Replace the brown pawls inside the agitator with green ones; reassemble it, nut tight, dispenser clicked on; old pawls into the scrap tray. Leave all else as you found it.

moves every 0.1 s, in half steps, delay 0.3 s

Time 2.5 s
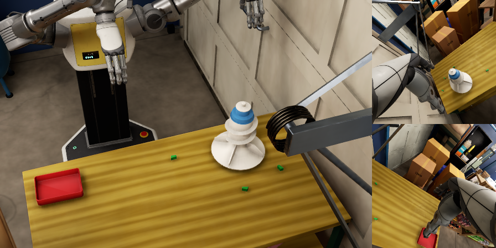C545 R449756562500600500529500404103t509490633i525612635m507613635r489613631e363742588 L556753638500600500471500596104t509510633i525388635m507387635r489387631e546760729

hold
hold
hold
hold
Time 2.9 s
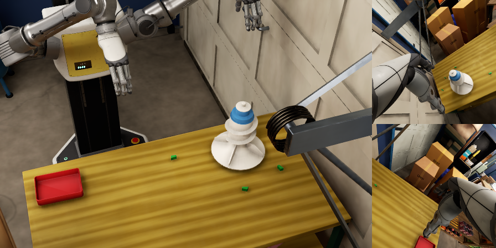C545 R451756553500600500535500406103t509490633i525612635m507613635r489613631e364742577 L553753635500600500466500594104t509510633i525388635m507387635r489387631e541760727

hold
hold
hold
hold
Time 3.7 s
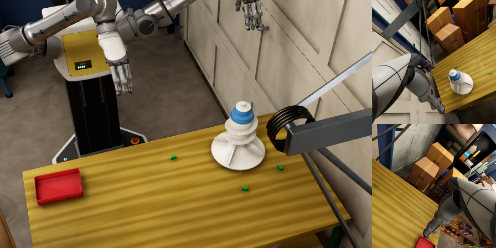C545 R452756554500600500534500406103t509490633i525612635m507613635r489613631e364742577 L554753636500600500466500594104t509510633i525388635m507387635r489387631e541760727

L500504498
L507512495
L514518493498500502500
L517526487
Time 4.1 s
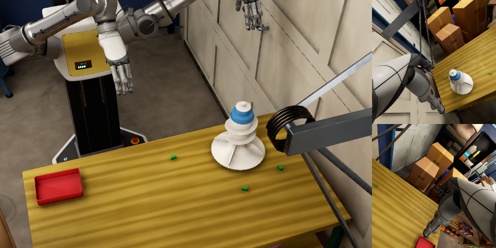C545 R452756554500600500534500406103t509490633i525612635m507613635r489613631e364742577 L554753636500600500466500594104t509510633i525388635m507387635r489387631e541760727

L520534480498500502500
L521542474497500504500
L522550470497502504500
L521556465e512522490
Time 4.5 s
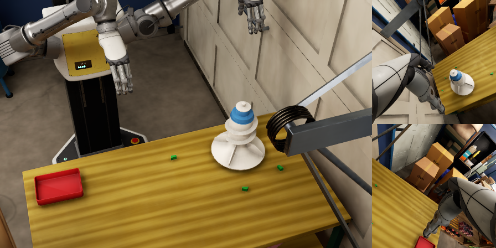C545 R452756554500600500534500406103t509490633i525612635m507613635r489613631e364742577 L557758633499600499466501594104t509510633i525388635m507387635r489387631e542763726

L520562459498504502500e515522485
L514568448496506501500e518526479
L512582439498508502500e517524475
L506578440500510502500e518524469
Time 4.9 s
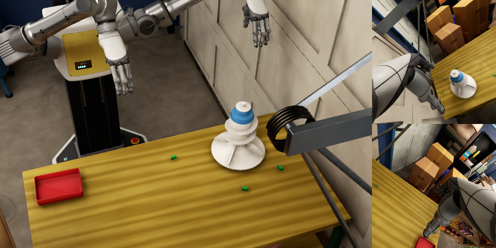C545 R452756554500600500534500406103t509490633i525612635m507613635r489613631e364742577 L562767628497600498466501594104t509510633i525388635m507387635r489387631e544765726

L497570442500510500500e517520467
L489570443500512498500e515516466
L484566446498512498500e512512468
L481562449500512498500e511510465
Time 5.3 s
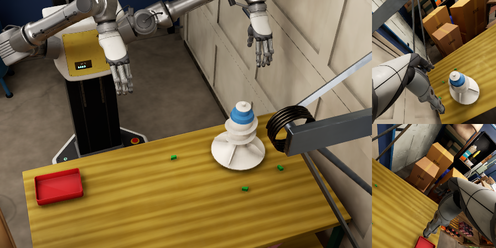C545 R452756554500600500534500406103t509490633i525612635m507613635r489613631e364742577 L565782616495600497471501596104t509510633i525388635m507387635r489387631e547769721

L481556453501512496500e509506463
L478550457501512496500e507500467
L478544465501510496500e503496472
L479536471501508496500e503496474
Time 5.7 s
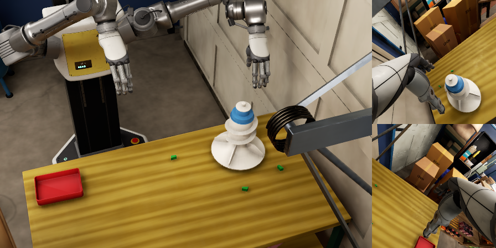C545 R452756554500600500534500406103t509490633i525612635m507613635r489613631e364742577 L562797603496600499481501598104t509510633i525388635m507387635r489387631e550772713

L482530478501508496500e503498476
L485522483501506496500e502498480
L488514487500504498500e501498484
L491506494
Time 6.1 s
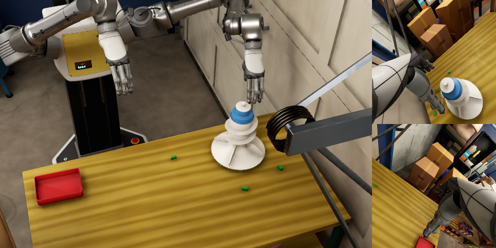C545 R452756554500600500534500406103t509490633i525612635m507613635r489613631e364742577 L558805597498600500487500599104t509510633i525388635m507387635r489387631e550771709

L494502499500502500500
hold
hold
hold
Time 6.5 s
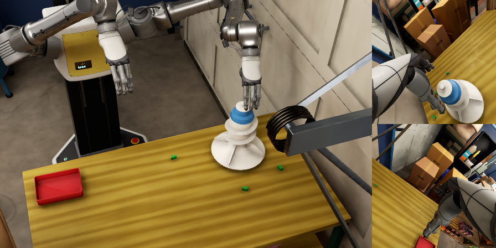C545 R452756554500600500534500406103t509490633i525612635m507613635r489613631e364742578 L557809594500600500491500600104t509510633i525388635m507387635r489387631e550770706

hold
L496496501
L493494503
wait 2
L498498502
hold
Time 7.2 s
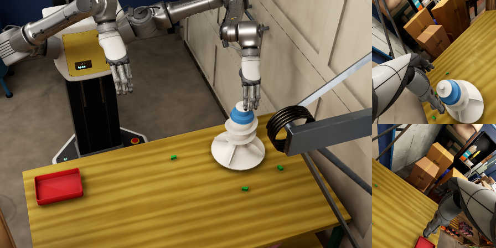C545 R452756554500600500534500406103t509490633i525612635m507613635r489613631e364742578 L556809594500600500491500600104t509510633i525388635m507387635r489387631e550770707

hold
Lr500505501
Lr499529498
Li501500500r499563474
Lr500561447
Lr506533449
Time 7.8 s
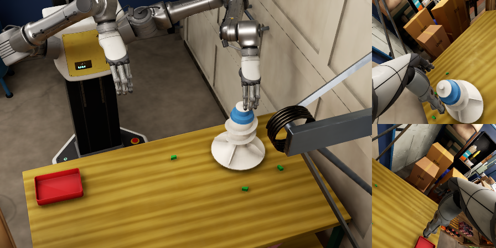C545 R452756554500600500534500406103t509490633i525612635m507613635r489613631e364742578 L556809594500600500491500600104t509510633i525388635m507387635r488397632e550770707

Lr502506470
Lr500501491
Lr500500495
L498500502t501495501i500503501m500503500
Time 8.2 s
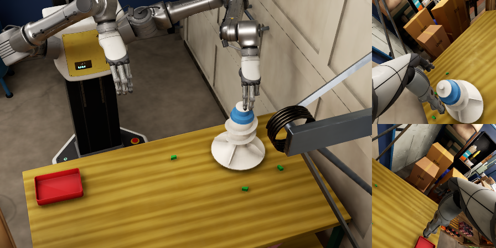C545 R452756554500600500534500406103t509490633i525612635m507613635r489613631e364742578 L556809594500600500491500600104t509510633i526388635m507387635r490457577e550770707

L497508504498500500500t501493501i500506501m500505500
L497516504i500505500m500505500
L499526504t501496500i500503500m500505500
L500536502t501497500i500503500m500505500
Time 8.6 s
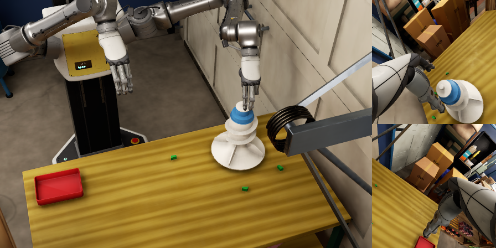C545 R452756554500600500534500406103t509490633i525612635m507613635r489613631e364742578 L556810594500600500491500600102t509507634i526389635m506389635r490457572e550770707

L498544502500500498500t501497500i500504500m500505500
L496546501t501497500m500505500
L498544502t501497500i500503500m500505500
L498536502t501497500i500504500m500505500
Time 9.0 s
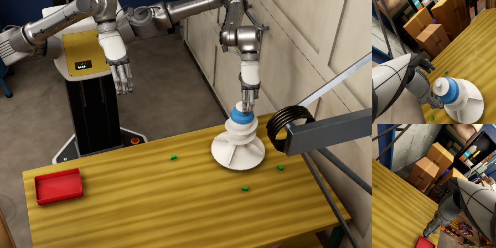C545 R452756554500600500534500406103t509490633i525612635m507613635r489613631e364742578 L556816594500600500491500600089t510501634i526395636m506396635r490457572e550771708

L498526502t501496500m500505500
L496518501i500503500m500505500
Lt501496500i500504500m500505500
Lt501496500m500505500
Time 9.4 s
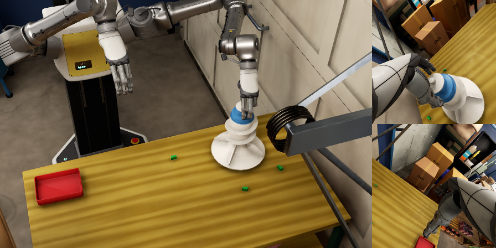C545 R452756554500600500534500406103t509490633i525612635m507613635r489613631e364742578 L556825594500600500491500600079t511497634i526401636m506402635r490457572e551773708

L498496502t501496500i500504500m500505500
Lt501496500i500504500m501505500
Lt501496500i500504500m501505500
Lt501496500i500504500m500505500
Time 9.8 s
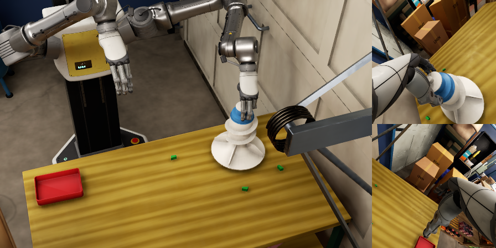C545 R452756554500600500534500406103t509490633i525612635m507613635r489613631e364742577 L556827594500600500491500600068t512492634i526405636m506409635r490457572e551774708

Lt501496500i500504500m500505500
Lt501496500i500504500m500505500
Lt501496500i500505500m500505500
Lt501496500i500505500m500505500
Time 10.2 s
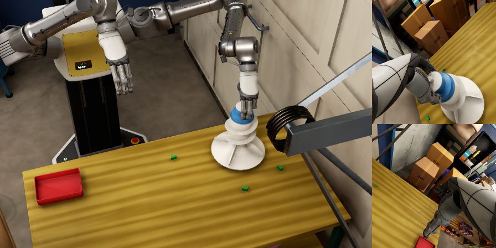C545 R452756554500600500534500406103t509490633i525612635m507613635r489613631e364742578 L556827594500600500491500600059t512487634i526410636m507415635r490457572e551774708

Lt501496500i500505500m499500500
Lt500501500i500505500m500499500
Li500506500
Lt500499500i500501500m500501500
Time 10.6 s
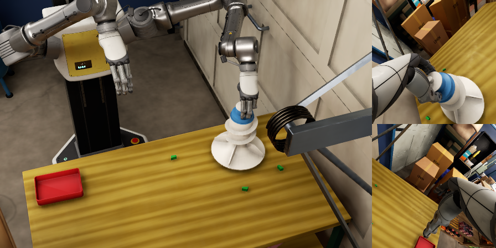C545 R452756554500600500534500406103t509490633i525612635m507613635r489613631e364742578 L556827594500600500491500600050t513484634i525417636m507419636r490457572e551774708

Lt501485498i499507498m500507498r500500498
Lt503469494i499514497m500515496r500500497
Lt504457486i498522494m499521492r500500497
Lt504458487m499520493r500500497
Lt504458486i497523494m499521493r500500497
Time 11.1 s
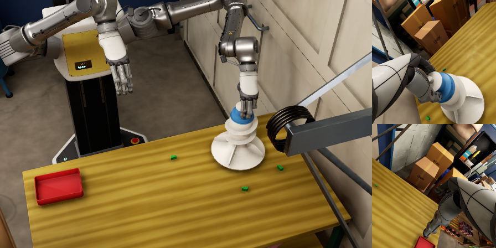C545 R452756554500600500534500406103t509490633i525612635m507613635r489613631e364742578 L556827594500600500491500600047t513482634i526419635m507419635r490456571e551774708

Lt504458486r500500497
L498496502t504458486r500500497
L498492502t504458486r500500497
L498488502t504458486r500499497
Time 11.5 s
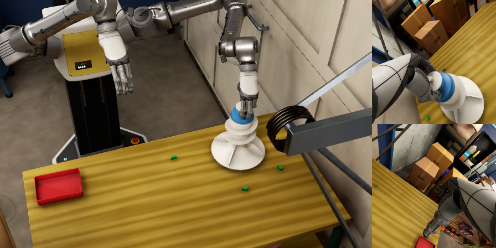C545 R452756554500600500534500406103t509490633i525612635m507613635r489613631e364742578 L556827594500600500491500600044t513481634i526420635m506420635r490456567e551774708

L498484502t504458486r500499497
L498480502t504458485
L496478501t504458485r499499498
L495480503t504458485
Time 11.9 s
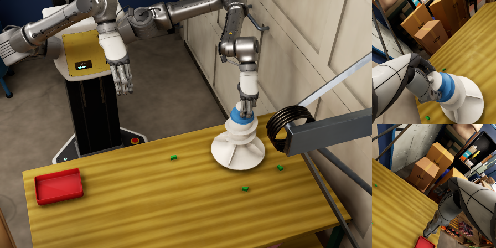C545 R452756554500600500534500406103t509490633i525612635m507613635r489613631e364742578 L556827594500600500491500600044t513481634i526420635m506420635r490456562e551774708

Lt503458486m500521492r500498499
Lt503458486
Lt503458486
Lt503458486
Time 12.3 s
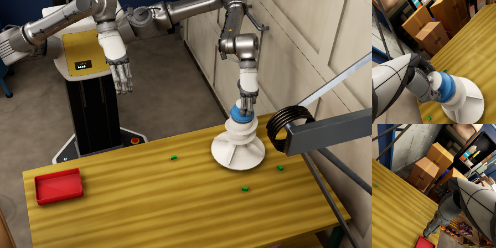C545 R452755554500600500534500406103t509490633i525612635m507613635r489613631e364742577 L556823594501600500491501600044t513481634i526420635m506420635r489454560e551773708

Lt503458485
Lt503458485
Lt503458486
Lt503458486
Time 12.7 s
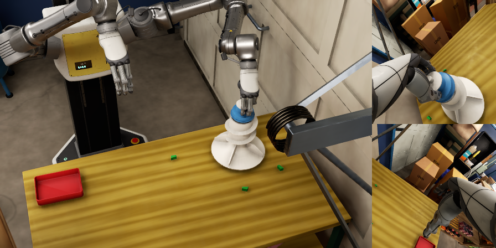C545 R452756554500600500534500406103t509490633i525612635m507613635r489613631e364742577 L556824594500600500491500600044t513481634i526420635m506420635r489453560e551773708

Lt503458486
L496496501t503458485
Lt503458485
Lt503458486
L498486502t502458486
L498470502t502458486
L495458483t502458485
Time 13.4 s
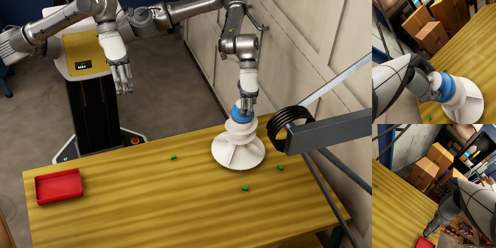C545 R452756554500600500534500406103t509490633i525612635m507613635r489613631e364742578 L556824594500600500491500600044t513481634i526420635m506420635r489453560e551773708

L492456460t502458485
L488474428t502458485
L486498406t502458485e507516402
L484520393t502458486e503522393
